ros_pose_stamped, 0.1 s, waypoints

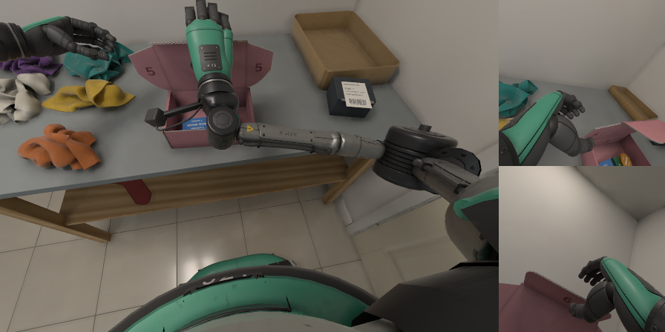R 562 -6 1058, 94 3 -34, 35 -5 94, 51, tips 15 14 125, 21 80 125, 4 79 126, -13 79 122, -28 80 109. L 665 214 1001, -8 -88 -47, -100 9 1, 51, tips 15 -14 124, 21 -79 125, 4 -80 125, -12 -81 122, -28 -83 109. Base. Camera 122 -14 1284, 49 -12 -86, -20 -98 2
right_pose: {position: {x: 0.5622, y: -0.0058, z: 1.0580}, orientation: {x: 0.589, y: 0.570, z: 0.423, w: 0.386}}
right_gripper: {position: 0.0510}
right_thumb: {thumb_x: 0.0152, thumb_y: 0.0137, thumb_z: 0.1246}
right_index: {index_x: 0.0214, index_y: 0.0799, index_z: 0.1254}
right_middle: {middle_x: 0.0038, middle_y: 0.0794, middle_z: 0.1256}
right_ring: {ring_x: -0.0126, ring_y: 0.0789, ring_z: 0.1217}
right_little: {little_x: -0.0279, little_y: 0.0803, little_z: 0.1092}
left_pose: {position: {x: 0.6649, y: 0.2144, z: 1.0014}, orientation: {x: 0.578, y: -0.633, z: 0.345, w: 0.382}}
left_gripper: {position: 0.0506}
left_thumb: {thumb_x: 0.0149, thumb_y: -0.0139, thumb_z: 0.1245}
left_index: {index_x: 0.0209, index_y: -0.0794, index_z: 0.1253}
left_middle: {middle_x: 0.0036, middle_y: -0.0797, middle_z: 0.1252}
left_ring: {ring_x: -0.0122, ring_y: -0.0807, ring_z: 0.1216}
left_little: {little_x: -0.0279, little_y: -0.0827, little_z: 0.1092}
base: {forward: 0.0000, left: 0.0000, turn_left: 0.000}

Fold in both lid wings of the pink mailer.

right_pose: {position: {x: 0.5729, y: -0.0808, z: 1.1073}, orientation: {x: 0.646, y: 0.607, z: 0.432, w: 0.167}}
right_gripper: {position: 0.0521}
right_thumb: {thumb_x: 0.0151, thumb_y: 0.0140, thumb_z: 0.1246}
right_index: {index_x: 0.0214, index_y: 0.0796, index_z: 0.1255}
right_middle: {middle_x: 0.0038, middle_y: 0.0797, middle_z: 0.1255}
right_ring: {ring_x: -0.0126, ring_y: 0.0800, ring_z: 0.1217}
right_little: {little_x: -0.0279, little_y: 0.0819, little_z: 0.1087}
left_pose: {position: {x: 0.6650, y: 0.2140, z: 1.0013}, orientation: {x: 0.581, y: -0.631, z: 0.347, w: 0.380}}
left_gripper: {position: 0.0510}
left_thumb: {thumb_x: 0.0150, thumb_y: -0.0137, thumb_z: 0.1245}
left_index: {index_x: 0.0209, index_y: -0.0789, index_z: 0.1253}
left_ring: {ring_x: -0.0123, ring_y: -0.0805, ring_z: 0.1216}
left_little: {little_x: -0.0280, little_y: -0.0828, little_z: 0.1091}
base: {forward: 0.0001, left: 0.0006, turn_left: 0.000}
